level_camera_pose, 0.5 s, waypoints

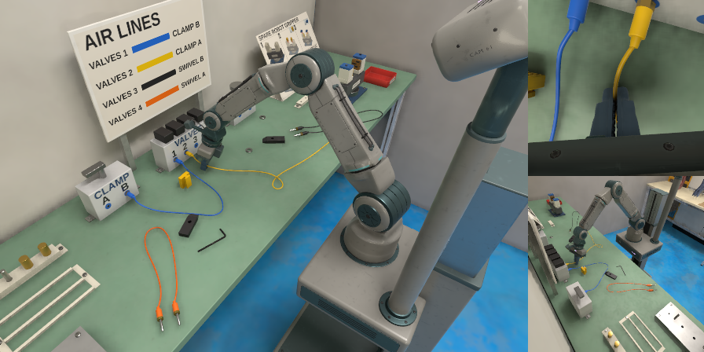R -211 795 954, -30 95 9, 27 -1 96, 2. Base. Camera 810, 0 66 75, 100 0 0
R447699489470595509527499596002 B500500500

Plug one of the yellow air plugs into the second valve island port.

R451694492470595509527499596001
